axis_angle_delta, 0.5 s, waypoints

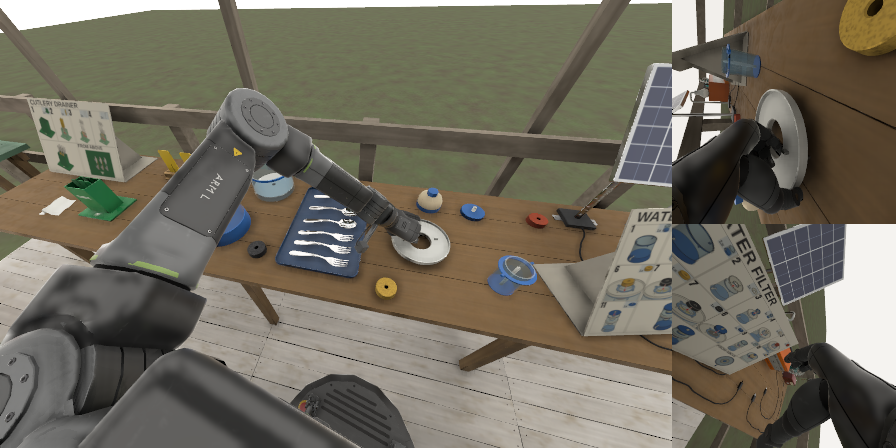R 500 -619 320, 7 -64 -76, 99 10 0, 96, tips 15 -12 123, 21 106 124, 4 106 125, -13 107 122, -28 104 102. L 579 35 25, 58 7 -81, 4 99 12, 32, tips 15 -13 125, 15 -76 126, 6 -43 74, -10 -40 66, -21 -39 59. Base. Head 24 45. Camera 97 30 576, 60 29 -75, 40 -91 -3

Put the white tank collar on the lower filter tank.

right position: 0.0 0.0 0.0; rotation: -0.38 -0.92 -0.04 0.1; thumb: 0.0 0.0 0.0; index: 0.0 0.0 0.0
left position: -1.6 1.6 4.0; rotation: 0.09 0.18 0.98 1.0; gripper: 1.4; thumb: 0.1 -2.9 -0.6; index: 0.3 2.8 -0.7; middle: 0.0 0.0 -0.5; ring: 0.0 0.0 -0.5; little: 0.1 -0.1 -0.5
